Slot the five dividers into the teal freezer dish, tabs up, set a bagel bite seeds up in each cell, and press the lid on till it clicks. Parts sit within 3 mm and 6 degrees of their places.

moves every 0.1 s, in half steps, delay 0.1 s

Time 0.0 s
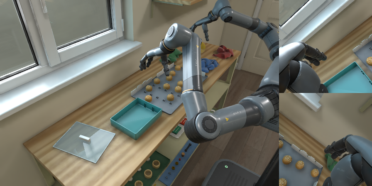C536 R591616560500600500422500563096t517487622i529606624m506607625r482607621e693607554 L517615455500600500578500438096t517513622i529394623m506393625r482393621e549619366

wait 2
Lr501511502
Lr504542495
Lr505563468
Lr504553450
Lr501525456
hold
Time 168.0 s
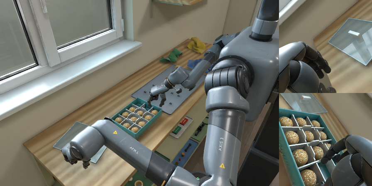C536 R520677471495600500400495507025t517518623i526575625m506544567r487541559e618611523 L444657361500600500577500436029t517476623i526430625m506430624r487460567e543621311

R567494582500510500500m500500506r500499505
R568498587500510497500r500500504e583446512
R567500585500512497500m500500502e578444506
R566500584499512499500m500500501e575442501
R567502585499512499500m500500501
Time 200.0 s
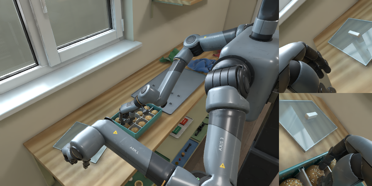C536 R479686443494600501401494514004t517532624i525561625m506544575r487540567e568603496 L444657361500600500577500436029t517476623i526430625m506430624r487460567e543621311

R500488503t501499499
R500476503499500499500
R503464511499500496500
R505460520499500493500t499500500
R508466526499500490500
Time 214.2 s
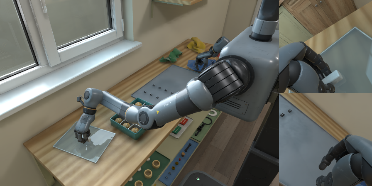C536 R598666549500600500423500563004t517532624i525561625m506544575r487540567e675556507 L427692421500600500537500593010t517468623i525441625m506441624r487460565e510632393

L500488500t505466484i499518492m500516491r500500497
L500470500m500516492r500500497e495500486
L500446503500502500500r500500497e493500481
L501426507500506500500
L505428523501514499500r500500497
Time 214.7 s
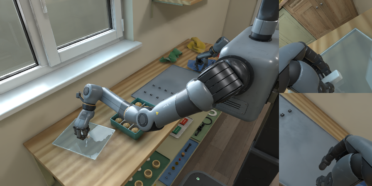C536 R598666549500600500423500563004t517532624i525561625m506544575r487540567e675556507 L427684421500600500539500592010t517467623i525441625m506441624r487460561e509632390

L509450541500526500500
R500500500 L513474557499536501500
L514488564499540499500r500499498
L512494565499540499500
L514496564500538500500
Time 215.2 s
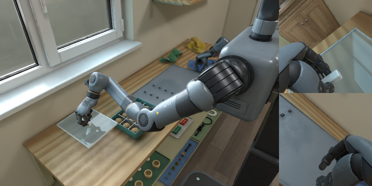C536 R598666549500600500423500563004t517532624i525561625m506544575r487540567e675556507 L429675436500600499566501575010t517467623i525441625m506441624r487459557e510632391

L520498564501538501500i498519492r500498499
L524498563501540501500
L531498556501540501500
L540498551500538500500
L548498542500538500500e512516478
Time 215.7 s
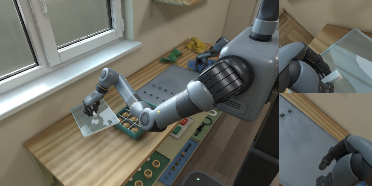C536 R598666549500600500423500563004t517532624i525561625m506544575r487540567e675556507 L437675452499600499588501547010t517467623i525441625m506441624r486457556e512635391

L554498534501538501500e514518468
L560500523500538500500
L565498519501538499500
L565498513501538499500
L565498507500540500500
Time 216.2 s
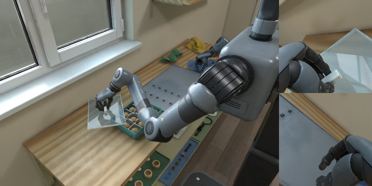C536 R598665549500600500423500563004t517532624i525561625m506544575r487540567e675556507 L453675459499600500599501513010t517467623i525441625m506441624r486457556e517640381

L566500503500540500500
L566500500500538500500
L567498497500538500500
L567498497501538499500e510506449
L565500496501538499500e507502449
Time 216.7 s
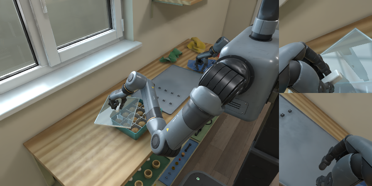C536 R598666549500600500423500563004t517532624i525561625m506544575r487540567e675556507 L471675459498600500597502477010t517467623i525441625m506441624r486457556e522644368

L564500497500538500500
L564498497500538500500
L567498497500538500500
L561498497500536500500
L550500497501530499500
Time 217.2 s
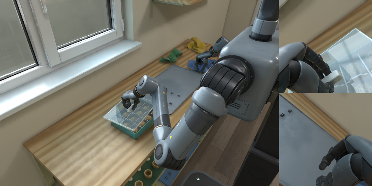C536 R598665549500600500423500563004t517532624i525561625m506544575r487540567e675556507 L488674459497600501583503444010t517467623i525441625m506441624r486457556e524643357

L534500498501520499500
L516498499
hold
hold
L499508499
L499518499501498499500
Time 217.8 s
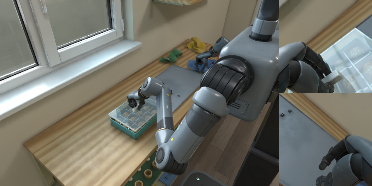C536 R598666549500600500423500563004t517532624i525561625m506544575r487540567e675556507 L493675459498600502578503437010t517467623i525441625m506441624r486457556e525643354

L499522499
L500522500503498500500
L500520500501498501500
L501518499
L500510500
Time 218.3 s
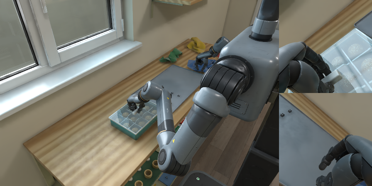C536 R598665549500600500423500563004t517532624i525561625m506544575r487540567e675556507 L492681459498600503579503439010t517467623i525441625m506441624r486457556e527644353

hold
L500502500
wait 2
L500506500
L500510500
L500516500
L500520500t506468485m500517491
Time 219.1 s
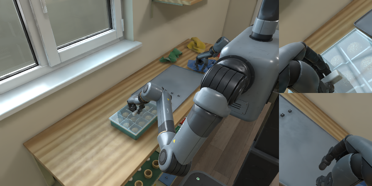C536 R598665549500600500423500563004t517532624i525561625m506544575r487540567e675556507 L492681459498600503579504439010t517467623i525441625m506441624r486457556e527644353

L500528500e500498497
L500532500e500500497
L500534500t505467485
hold
hold
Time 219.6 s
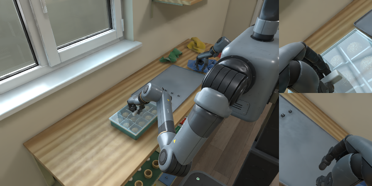C536 R599665548500600500423500563004t517532624i525561625m506544575r487540567e675556507 L492682459498600504579504438009t516467623i525441625m506441624r486457556e527644353

L499530499
L499522499
L499514499
L500508500
L500502500
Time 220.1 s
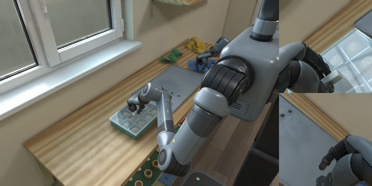C536 R598665549500600500423500563004t517532624i525561625m506544575r487540567e675556507 L492682459498600503579503439009t516467623i525441625m506441624r486457556e527644353

L500498500
L500494500
hold
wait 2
L500496500t502482494i499510497m500509496
L500498500t500501500i500501500m500501500
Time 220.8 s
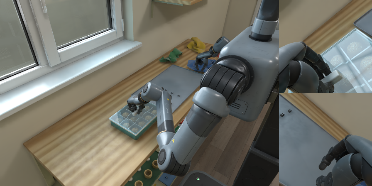C536 R598665549500600500423500564004t517532624i525561625m506544575r487540567e675556507 L492681459498600503579503439011t516468623i525441625m506441625r486457556e527644353

Li500499500m500499500
L501500499t500501500i500498500m500498500
L501502499t500501499i500498499m500498499
Lt500502499i500498499m500498499
L500486500t500508500i501492500m500492500r500502504
L500468500t500506500r500503506
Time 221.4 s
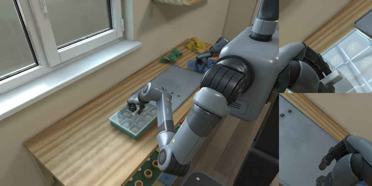C536 R598665549500600500423500563004t517532624i525561625m506544575r487540567e675556507 L492681459498600503579503439016t516470623i525438624m506438624r486457556e527644353

L499446499t500504501r500502507
L499428496r500501506
L493412490r500500505e474488508
L485410481e470484503
L471424467e478482488
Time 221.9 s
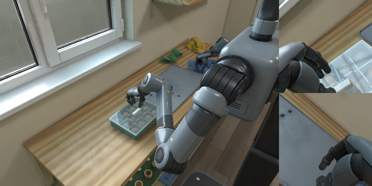C536 R598665549500600500423500563004t517532624i525561625m506544575r487540567e675556507 L491663457498600503579504439029t516476623i526430625m506430625r487460566e522641354

L462446454e487482471
L460472447e495484460
L460492449e501486458
L466500458
L475500468
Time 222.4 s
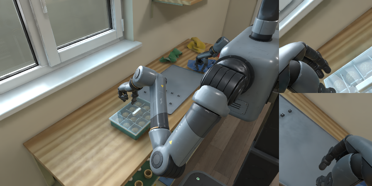C536 R598665549500600500423500563004t517532624i525561625m506544575r487540567e675556507 L482653445498600503579503439029t516476623i526430625m506430625r487460567e521637345

L486500483
hold
hold
hold
hold
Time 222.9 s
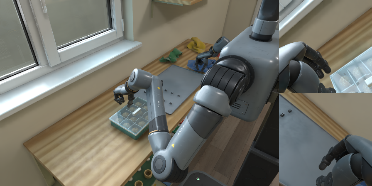C536 R598665549500600500423500563004t517532624i525561625m506544575r487540567e675556507 L479653442498600503579503439029t516476623i526430625m506430625r487460567e521637343

hold
hold
hold
hold
hold
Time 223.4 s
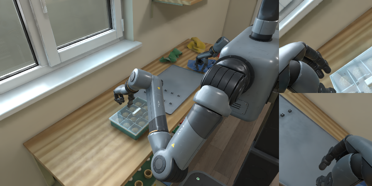C536 R598665549500600500423500563004t517532624i525561625m506544575r487540567e675556507 L479653442498600503579503439029t516476623i526430625m506430625r487460567e521637343

done
